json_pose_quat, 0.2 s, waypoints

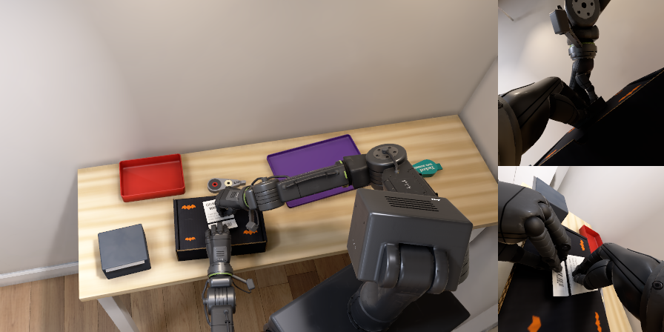R 518 -23 886, 9 6 -99, 81 58 11, 0, tips 12 37 103, 18 42 105, 3 41 105, -10 42 102, -23 44 92. L 475 7 895, 74 -40 -54, -47 26 -84, 0, tips 13 -33 105, 18 -43 106, 4 -42 105, -10 -39 101, -23 -40 92. Base. Camera -7 291 2054, 45 -33 -83, -54 -84 4
{"right": {"position": [0.518, -0.023, 0.886], "rotation": [0.026, 0.457, 0.888, 0.048], "gripper": 0.000, "thumb": [0.012, 0.037, 0.103], "index": [0.018, 0.042, 0.105], "middle": [0.003, 0.041, 0.105], "ring": [-0.010, 0.042, 0.102], "little": [-0.023, 0.044, 0.092]}, "left": {"position": [0.475, 0.007, 0.895], "rotation": [0.248, -0.447, 0.754, -0.412], "gripper": 0.000, "thumb": [0.013, -0.033, 0.105], "index": [0.018, -0.043, 0.106], "middle": [0.004, -0.042, 0.105], "ring": [-0.010, -0.039, 0.101], "little": [-0.023, -0.040, 0.092]}, "base": [0.000, 0.000, 0.000]}

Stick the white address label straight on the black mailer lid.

{"right": {"position": [0.518, -0.023, 0.883], "rotation": [0.026, 0.457, 0.888, 0.047], "thumb": [0.014, 0.046, 0.099], "index": [0.017, 0.035, 0.102], "middle": [0.003, 0.039, 0.104], "ring": [-0.010, 0.043, 0.102]}, "left": {"position": [0.477, 0.006, 0.897], "rotation": [0.249, -0.447, 0.752, -0.416], "thumb": [0.014, -0.033, 0.105], "index": [0.018, -0.044, 0.106], "ring": [-0.010, -0.040, 0.101]}}
